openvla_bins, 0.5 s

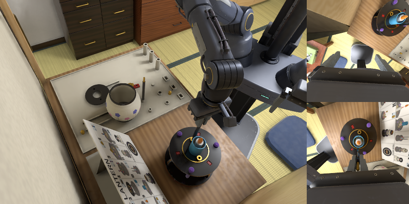R 153 63 703, -6 57 82, -92 28 -27, 11. L 409 48 642, -7 58 81, -83 -48 28, 110. Base. Camera 861, 7 -58 -81

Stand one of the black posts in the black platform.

127 133 135 128 128 128 1 128 128 128 128 128 128 255 128 128 128
